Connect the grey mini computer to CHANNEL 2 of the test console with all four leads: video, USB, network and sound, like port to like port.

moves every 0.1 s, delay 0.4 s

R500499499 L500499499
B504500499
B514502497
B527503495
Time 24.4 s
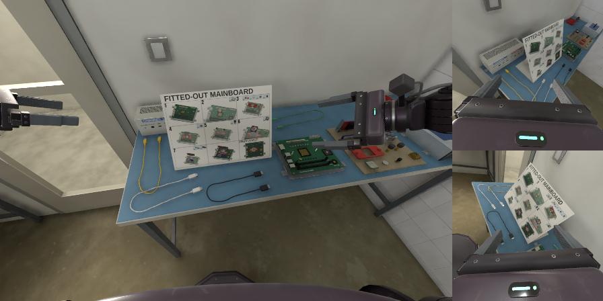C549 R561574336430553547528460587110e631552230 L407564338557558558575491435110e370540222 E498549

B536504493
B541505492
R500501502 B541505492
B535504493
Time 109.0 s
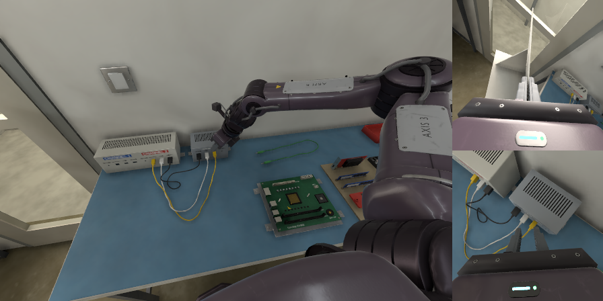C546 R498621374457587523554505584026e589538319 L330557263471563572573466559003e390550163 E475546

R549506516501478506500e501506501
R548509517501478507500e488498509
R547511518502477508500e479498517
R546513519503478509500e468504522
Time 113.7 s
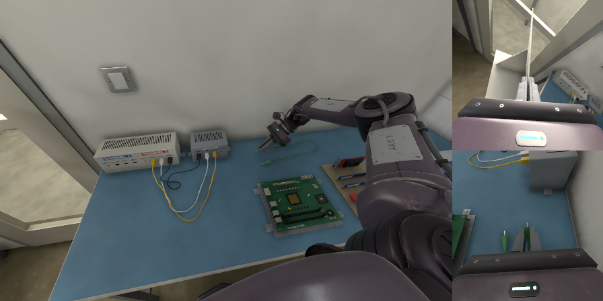C546 R542639385434574489486502599009e593552318 L330557263472563572573466559003e390550162 E475546

R480490481500529496500
R476493485501529497500
R472495489502529498500
R467497492503530499500
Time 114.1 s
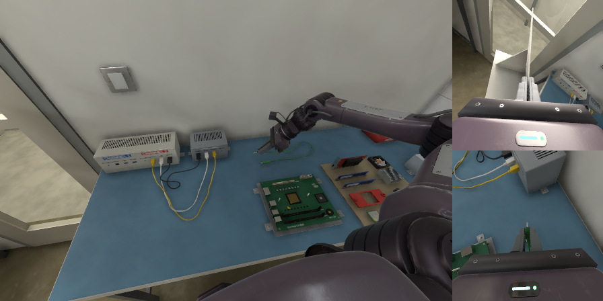C546 R537632374444582514527503596009e611553300 L330557263471563572573466559003e390550163 E475546

R463499495504530501500
R463501496505530502500
R466503497506529503500
R470504499507529504500e453499540
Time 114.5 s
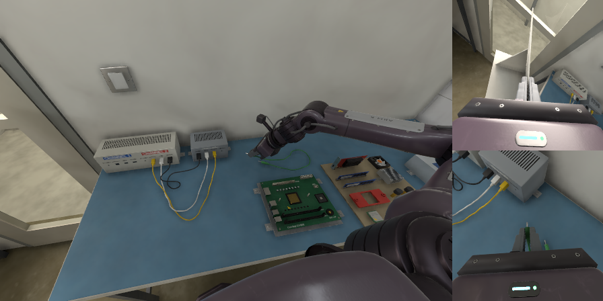C546 R524629369459583538567499575009e611553300 L330557264471563572573466559003e390550163 E475546

R473506501508528505500e445501540
R475509504509525506500
R483510508506515504500
R492509510
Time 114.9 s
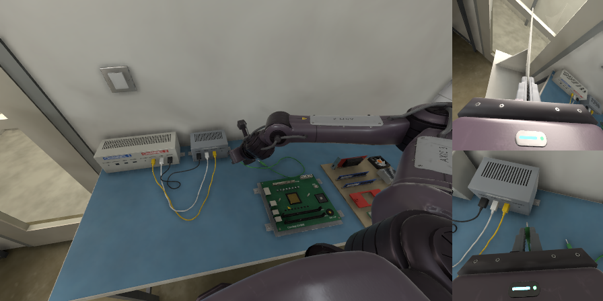C546 R508631368478577559592497539009e597553316 L330557264471563572573466559003e390550163 E475546

R499507509500501501500
R502505507
hold
hold
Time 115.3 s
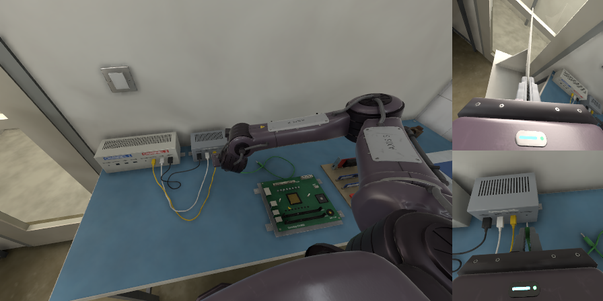C546 R500635371489571570599500516009e581556326 L331558263472563572573466559003e391550162 E475546

hold
hold
hold
hold
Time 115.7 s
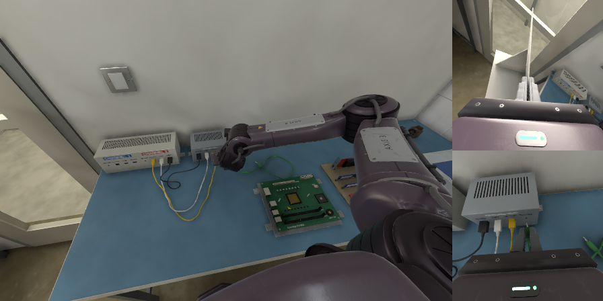C546 R500637373489571570599500516009e580557326 L330557263471563572573466559003e390550162 E475546

R501500500
hold
R500500503501501500500
R500500506502501500500
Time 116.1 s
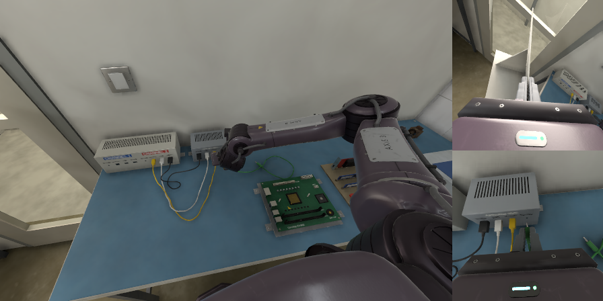C546 R500637373489571570599500516009e580557326 L330557263472563572573466559003e390550163 E475546

R500500507502500500500
R500499507
R500499509
R499499511
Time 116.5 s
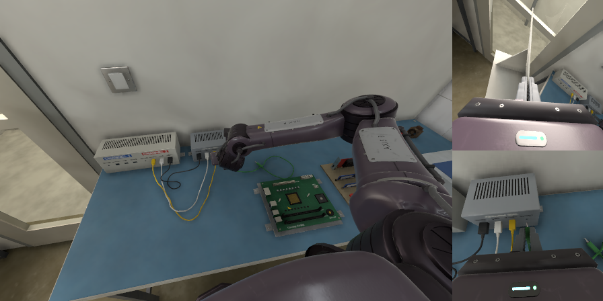C546 R500637375489570571599500515009e579557326 L330557263472563572573466559003e390550163 E475546

R499499513
R499499514
R499499514
R499499512
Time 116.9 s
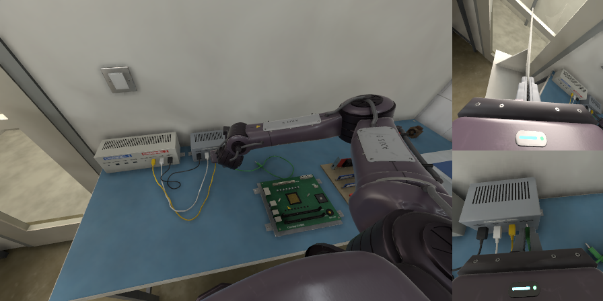C546 R499637379489570571599500515009e578557327 L330557264471563572573466559003e390550163 E475546

R500499508
R500499504
R501499502
R501499500
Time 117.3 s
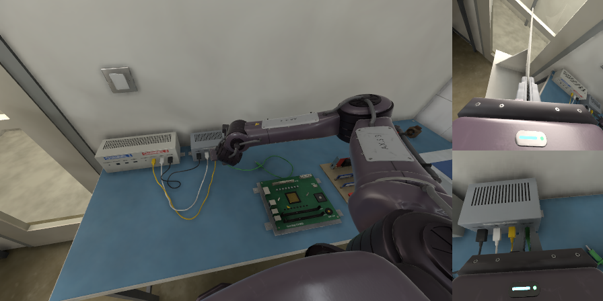C546 R499637381490571570599499516009e577557328 L330557264471563572573466559003e390550165 E475546

hold
hold
R500499505502500501500
R499499509
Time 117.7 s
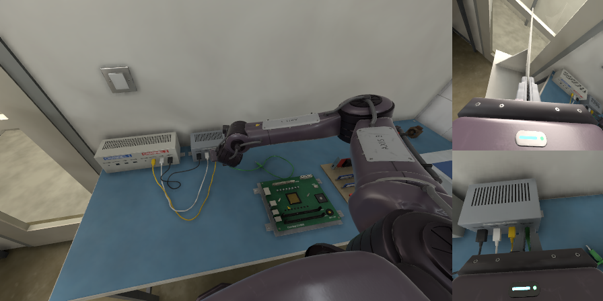C546 R499637379490570571599499515009e578557327 L330557264472563572573466559003e390550163 E475546

R499499513503500501500
R498499516
R498499517
hold
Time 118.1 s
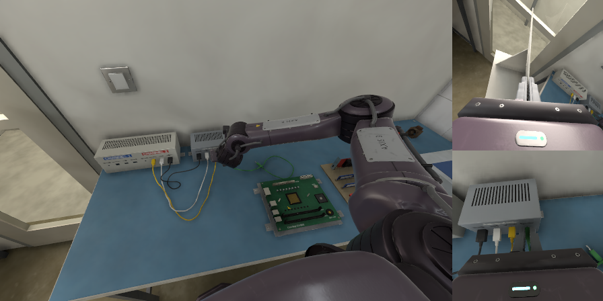C546 R499637380489570571599499515009e578557328 L330557264471563572573466559003e390550164 E475546

R499499512503501501500
R500499511
hold
hold
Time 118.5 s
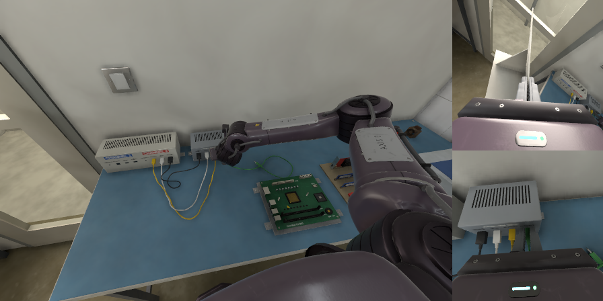C546 R499637382489569571599499516009e578557328 L330557264471563572573466559003e390550164 E475546

R500499506501501501500
R501499501500501501500
R501499498500500501500
R502499497
R502499497e498496500
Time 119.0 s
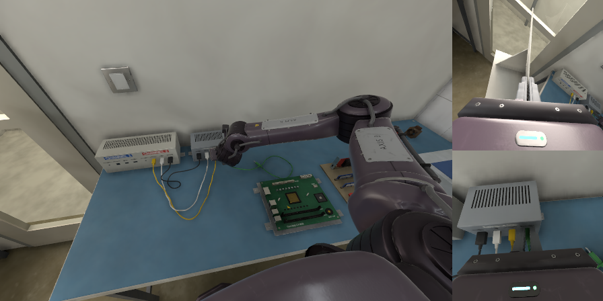C546 R499637382490569572599499515009e578557328 L330557264471563572573466559003e390550164 E475546

Re497496501
hold
hold
R501499498
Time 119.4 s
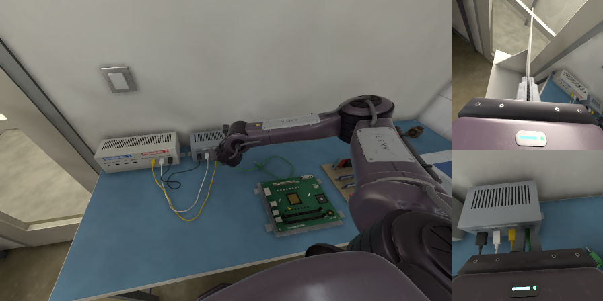C546 R499637380489569571599500515009e578556326 L330557264472563572573466559003e390550162 E475546

R501499499500500500510
R501499499500500500507
hold
hold
hold
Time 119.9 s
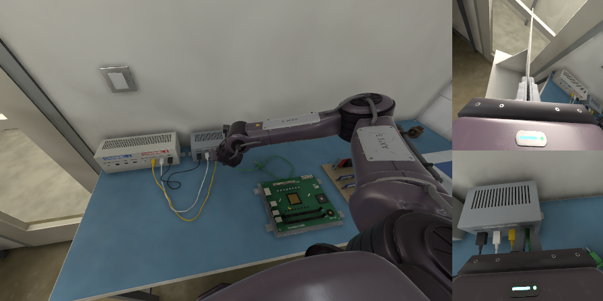C546 R499637380489569571599500515009e578556326 L330557263472563572573466559003e391550162 E475546

R502500497
R502500495500500500484
R502499496
R502499497
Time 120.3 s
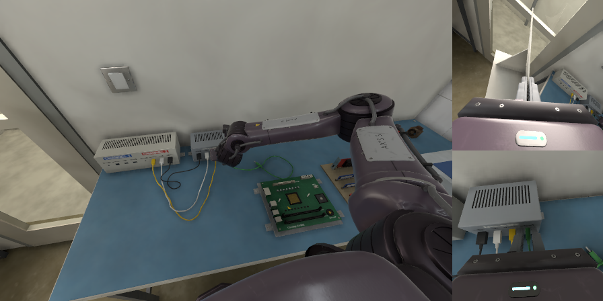C546 R499637380489569571599500515016e578556327 L330557263471563572573466559003e390550163 E475546

hold
hold
hold
R501499501
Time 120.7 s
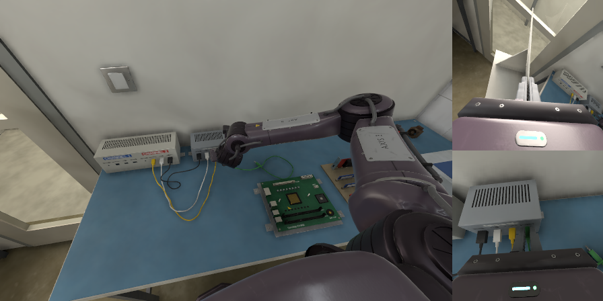C546 R499637379489569572599500515009e578556326 L330557263472563572573466559003e390550162 E475546

R501499504501500500500
R500499508
R500499511502500501500
hold
R500499511502501501500
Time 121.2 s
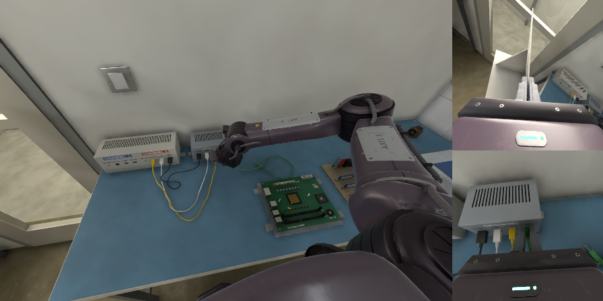C546 R499637380489569571599500515009e578556327 L330557263471563572573466559003e390550163 E475546

hold
hold
hold
R501499505502501501500
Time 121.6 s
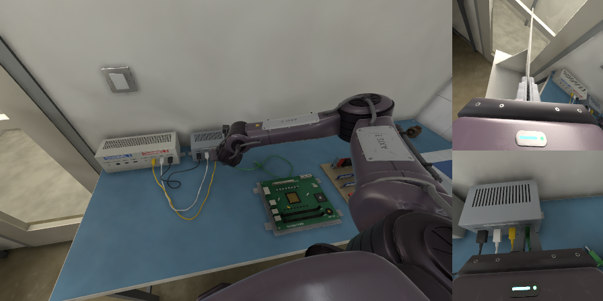C546 R499637381489569571599500516009e578557328 L330557264471563572573466559003e390550164 E475546

R502499501501501501500
R502499498
R502499497
R502499497
R502499497500500500500
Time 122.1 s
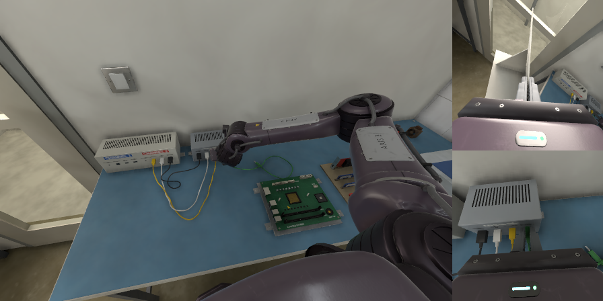C546 R499637380489569571599500515009e578556327 L330557264472563572573466559003e390550163 E475546

hold
hold
R502499497500500500510
R502499497500500500507
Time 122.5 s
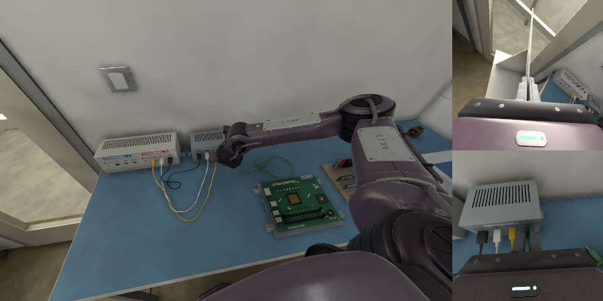C546 R499637379489569572599500515009e579557326 L330557263472563572573466559003e391550162 E475546

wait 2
R502498498
R503493495
R504486491499500500508
R510480487499498500500
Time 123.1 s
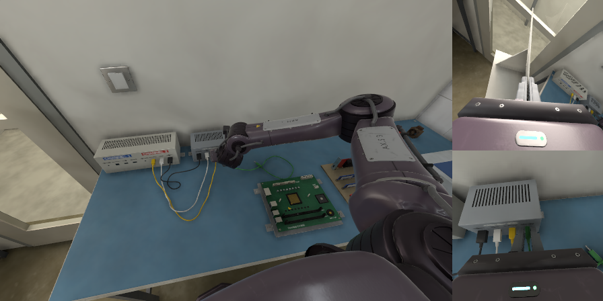C546 R499637378489569572599500515017e579557326 L330557263472563572573466559003e391550162 E475546

R518479485498495499500
R528484488496491498500
R536491492494487497500
R542497493494486497500
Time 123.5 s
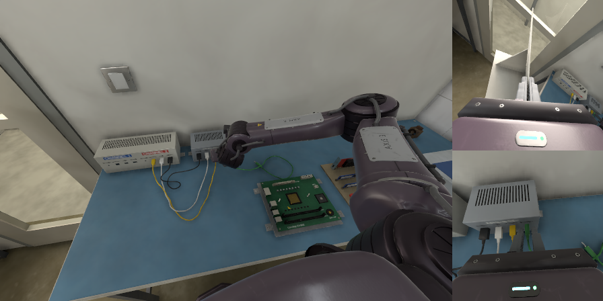C546 R500633375489570571599500516016e582555325 L330557263472563572573466559003e391550162 E475546

R545499493495487498500
R546500493496487499500
R545502492496487499500
R543504492496486498500
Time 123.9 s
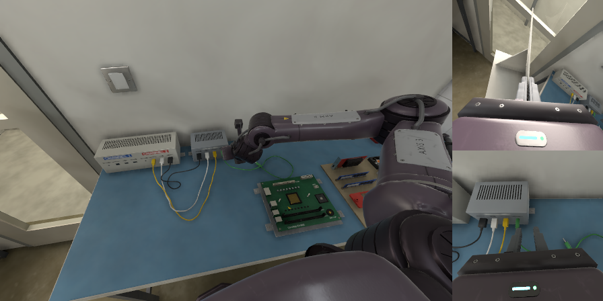C546 R513627371481575564595498530024e602553312 L330557263471563572573466559003e390550163 E475546

R539508493496485498500
R528516497497489499500
R517522500498493500500
R508520502
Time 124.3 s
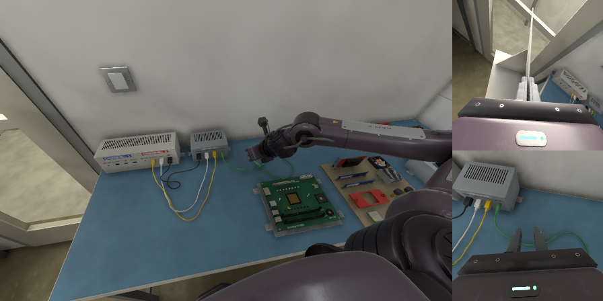C546 R532628367471579554587499549024e617555290 L330557263471563572573466559003e390550163 E475546

R502514502
R500507500500500500500
hold
hold
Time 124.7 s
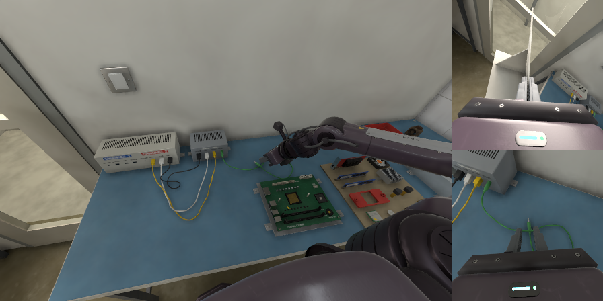C546 R543635366465582546579500561024e619555285 L330557264471563572573466559003e390550163 E475546

hold
hold
hold
hold
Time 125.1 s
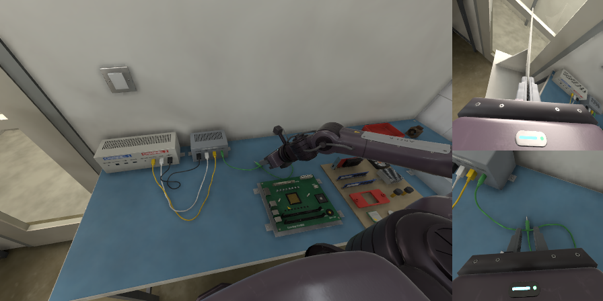C546 R542638367465582545579500561024e619555286 L330557264471563572573466559003e390550163 E475546

hold
R500500500
hold
R501500500
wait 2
R497505504500500500494
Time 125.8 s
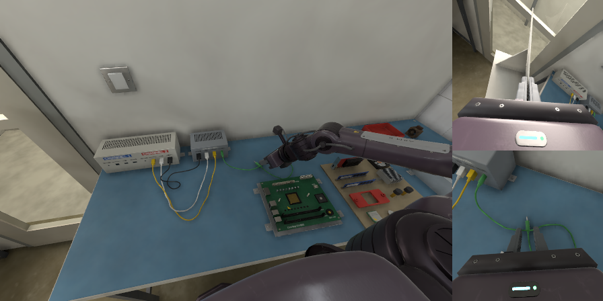C546 R542638367465582546579500561024e619555287 L330557264471563572573466559003e390550163 E475546

R492511509500499500500
R491514511
R493514509
R497512504
R500510500
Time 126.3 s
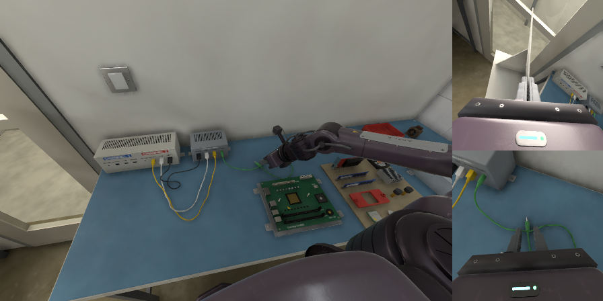C546 R541640368465582545579500562024e617555291 L330557264471563572573466559003e390550163 E475546

R502508498
R502507499
hold
hold
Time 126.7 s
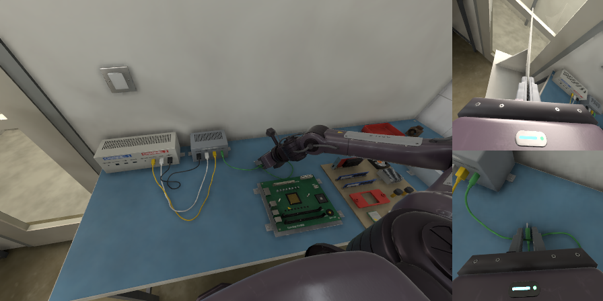C546 R538646371464582545578500562018e615556295 L330557264472563572573466559003e390550163 E475546

hold
R501500499500500500491
R501500499500500500491
R501500499500500500491
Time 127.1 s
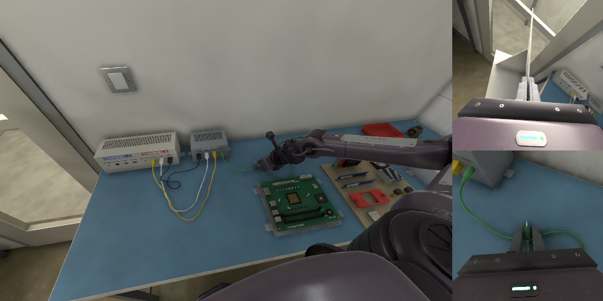C546 R539648372464582545578500562018e614556296 L330557264471563572573466559003e390550163 E475546

hold
hold
R501499499500500500490
hold
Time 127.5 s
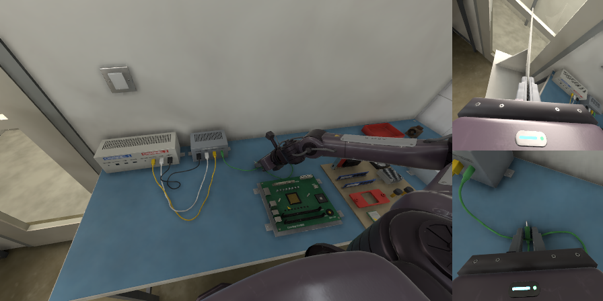C546 R538648371465582545578500562018e614556296 L330557264471563572573466559003e390550163 E475546

hold
hold
hold
hold
hold
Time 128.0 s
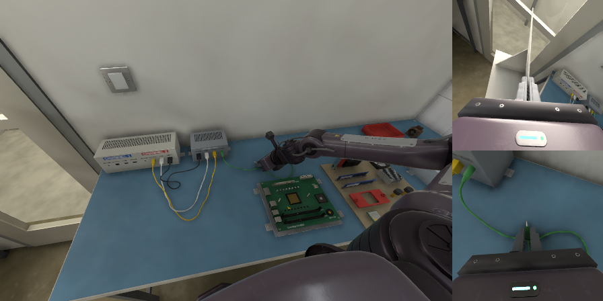C546 R539648371465582545578500562010e614556296 L330557264471563572573466559003e390550163 E475546

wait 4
R501489499
R500478500
R495470502502499500500
R486466504505499499500
R471469508511498496500
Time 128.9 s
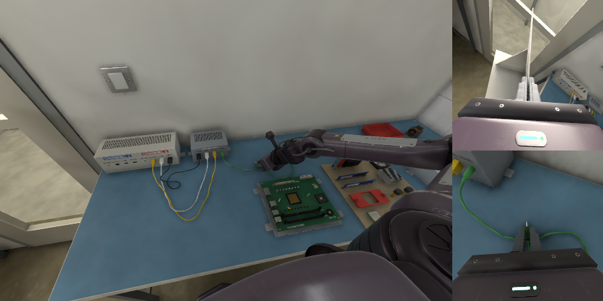C546 R539648371465582545578500562009e615556295 L330557264471563572573466559003e390550163 E475546

R458476512516497495500e482496528
R450481512517498497500e476495533
R449483510516499499500
R448488505515499501500
